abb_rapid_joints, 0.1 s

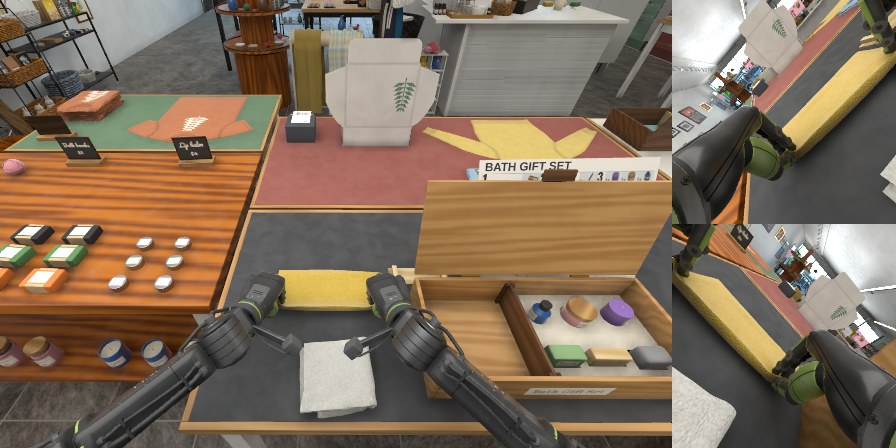R joints 14 25 -44 108 -13 -54 40, 498 -88 34, 40 0 -92, 88 26 39, 0, tips 16 31 124, 24 46 124, 6 46 125, -10 43 56, -22 41 51. L joints 16 33 -45 109 -8 -50 45, 501 132 34, 40 -1 -92, -89 25 -38, 0, tips 16 -32 124, 24 -46 124, 6 -44 124, -10 -43 56, -22 -42 51. Torso joints 463. Base. Head 0 43. Camera 105 0 637, 73 0 -68, 0 -100 0
T_ROB_R: MoveAbsJ [14.3,24.6,-43.7,108.2,-12.7,-53.9,40.5], vmax, fine, tool0;
T_ROB_R: g_MoveTo 0.1;
T_ROB_R: Set_thumb [16.2,31.0,123.6];
T_ROB_R: Set_index [23.6,46.4,124.4];
T_ROB_R: Set_middle [6.0,45.8,124.8];
T_ROB_R: Set_ring [-10.0,43.2,55.5];
T_ROB_R: Set_little [-21.6,41.3,50.7];
T_ROB_L: MoveAbsJ [15.7,33.5,-44.6,109.5,-8.0,-50.5,45.2], vmax, fine, tool0;
T_ROB_L: g_MoveTo 0.0;
T_ROB_L: Set_thumb [16.4,-31.6,123.8];
T_ROB_L: Set_index [23.8,-46.1,124.3];
T_ROB_L: Set_middle [5.9,-43.7,123.7];
T_ROB_L: Set_ring [-9.9,-43.3,56.0];
T_ROB_L: Set_little [-21.8,-41.7,51.1];
Set_torso [463.1];
Set_base [0.0,0.0,0.0];
Set_head [0.0,42.9];

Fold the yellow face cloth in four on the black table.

T_ROB_R: MoveAbsJ [9.8,25.1,-43.7,110.3,-17.8,-52.5,42.6], vmax, fine, tool0;
T_ROB_R: g_MoveTo 0.0;
T_ROB_R: Set_thumb [19.6,64.8,108.4];
T_ROB_R: Set_index [17.7,30.6,116.4];
T_ROB_R: Set_middle [4.1,30.9,114.9];
T_ROB_R: Set_ring [-10.4,42.8,55.7];
T_ROB_R: Set_little [-20.9,40.8,51.4];
T_ROB_L: MoveAbsJ [10.9,34.0,-43.9,111.8,-13.4,-49.0,47.3], vmax, fine, tool0;
T_ROB_L: g_MoveTo 0.4;
T_ROB_L: Set_thumb [20.0,-67.4,106.9];
T_ROB_L: Set_index [17.0,-29.8,116.2];
T_ROB_L: Set_middle [3.6,-29.8,114.4];
T_ROB_L: Set_ring [-10.1,-43.1,55.7];
T_ROB_L: Set_little [-21.5,-41.6,51.1];
Set_torso [464.0];
